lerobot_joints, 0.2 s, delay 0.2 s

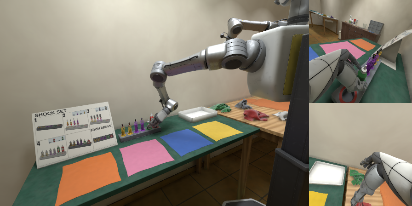R joints 106 41 -66 99 -104 94 -101, 561 31 498, 0 0 -100, 100 0 0, 104, tips 9 -10 133, 25 112 135, 7 113 135, -11 113 131. L joints 56 68 -98 79 -120 96 38, 429 633 70, 19 74 -64, 97 -25 0, 28, tips 14 -20 134, 16 -81 136, 7 -47 78, -11 -44 69. Torso joints 798. Base. Camera -537 626 482, 97 -4 -25, -6 -100 -6
{"right_j1.pos": 105.8, "right_j2.pos": 40.6, "right_j3.pos": -65.8, "right_j4.pos": 98.7, "right_j5.pos": -104.0, "right_j6.pos": 94.2, "right_j7.pos": -100.5, "right_grip.pos": 100, "right_thumb_x.pos": 8.8, "right_thumb_y.pos": -9.9, "right_thumb_z.pos": 133.1, "right_index_x.pos": 24.9, "right_index_y.pos": 112.2, "right_index_z.pos": 134.9, "right_middle_x.pos": 6.5, "right_middle_y.pos": 112.7, "right_middle_z.pos": 135.4, "right_ring_x.pos": -11.4, "right_ring_y.pos": 113.1, "right_ring_z.pos": 131.4, "left_j1.pos": 56.0, "left_j2.pos": 67.9, "left_j3.pos": -98.2, "left_j4.pos": 79.3, "left_j5.pos": -119.6, "left_j6.pos": 96.4, "left_j7.pos": 38.2, "left_grip.pos": 27, "left_thumb_x.pos": 13.6, "left_thumb_y.pos": -20.1, "left_thumb_z.pos": 134.1, "left_index_x.pos": 15.9, "left_index_y.pos": -81.0, "left_index_z.pos": 135.7, "left_middle_x.pos": 6.9, "left_middle_y.pos": -46.7, "left_middle_z.pos": 78.2, "left_ring_x.pos": -10.7, "left_ring_y.pos": -44.4, "left_ring_z.pos": 68.6, "t1.pos": 797.8, "forward.pos": 0.0, "left.pos": 0.0, "turn_left.pos": 0.0}

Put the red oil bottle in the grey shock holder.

{"right_j1.pos": 105.8, "right_j2.pos": 40.6, "right_j3.pos": -65.8, "right_j4.pos": 98.7, "right_j5.pos": -104.0, "right_j6.pos": 94.2, "right_j7.pos": -100.5, "right_grip.pos": 100, "right_thumb_x.pos": 8.8, "right_thumb_y.pos": -9.9, "right_thumb_z.pos": 133.1, "right_index_x.pos": 24.9, "right_index_y.pos": 112.2, "right_index_z.pos": 134.9, "right_middle_x.pos": 6.5, "right_middle_y.pos": 112.7, "right_middle_z.pos": 135.4, "right_ring_x.pos": -11.4, "right_ring_y.pos": 113.0, "right_ring_z.pos": 131.4, "left_j1.pos": 56.2, "left_j2.pos": 68.1, "left_j3.pos": -98.2, "left_j4.pos": 80.2, "left_j5.pos": -119.4, "left_j6.pos": 96.9, "left_j7.pos": 38.8, "left_grip.pos": 27, "left_thumb_x.pos": 13.7, "left_thumb_y.pos": -19.7, "left_thumb_z.pos": 134.1, "left_index_x.pos": 15.8, "left_index_y.pos": -80.9, "left_index_z.pos": 135.7, "left_middle_x.pos": 6.9, "left_middle_y.pos": -47.0, "left_middle_z.pos": 79.8, "left_ring_x.pos": -10.6, "left_ring_y.pos": -43.1, "left_ring_z.pos": 71.0, "t1.pos": 797.9, "forward.pos": 0.0, "left.pos": 0.0, "turn_left.pos": 0.0}
